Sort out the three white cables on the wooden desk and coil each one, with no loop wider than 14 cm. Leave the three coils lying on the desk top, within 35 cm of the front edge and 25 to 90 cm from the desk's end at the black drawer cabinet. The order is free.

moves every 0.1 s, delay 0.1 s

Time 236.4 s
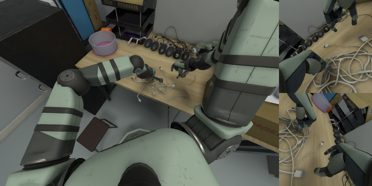C561 R556615349500600501459499591033t512508604i512570605m506537562r492534555e549510298 L521625344518598498470504405000t506455602i517472599m505460557r492466549e445564294

L500499499m500504502r500500503
Lt507492496i501505497m500502499r500499500e500504500
Lt506504501i500494502m500501500r500500501
Lm500501501r500500502
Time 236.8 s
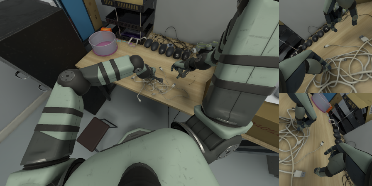C561 R556615349500600501459500591033t512508604i512570605m506537562r492534555e549510298 L522625345518598498470504405000t506459603i515465603m505463558r492466551e445565294

Lt505505502m500501504r500501504
Li500493503
L499498499t505500500i501497501m500500502r500500501
L499490499t505503500i501495502
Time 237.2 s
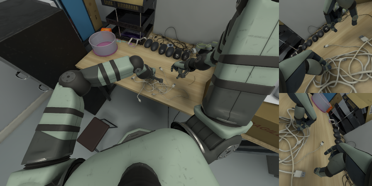C561 R556616349500600501459500591033t512508604i512570605m506537562r492534555e550510299 L522626345518598498470504405000t507460603i516463604m505464560r492466554e445566294

L499483499t504511501i500488503m500500501r500500501
L500486498t504517501i499481503m500500502r500500502
L500494498t503517502i499481503
Li499484501
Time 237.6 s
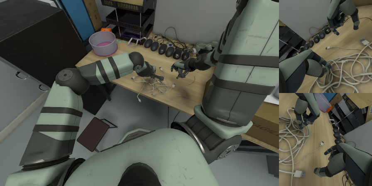C561 R556616349500600501459499591033t512508604i512570605m506537562r492534555e549510299 L522621345518598498470504405000t510470603i516453607m505464562r492466555e445563294

Lt501505501i499494500
Li499499499
Li498501499
Lt500503501i498497500
Lt501512502i498486501
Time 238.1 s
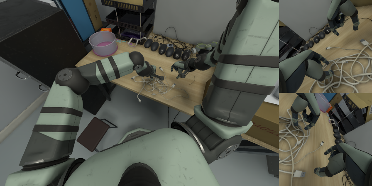C561 R556616349500600501459500591033t512508604i512570605m506537562r492534555e549510299 L522621345518598498470504405012t512478604i514444606m505464562r492466555e445563294

Lt501523501i499476500
Lt501528499i499473498
Lt501523497i500479497
hold
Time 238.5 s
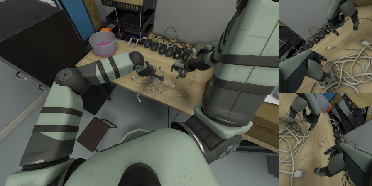C561 R556616349500600501459500591033t512508604i512570605m506537562r492534555e549510299 L522621345518598498470504405049t512502605i512418606m505464562r492466555e445563294

hold
hold
hold
hold
hold
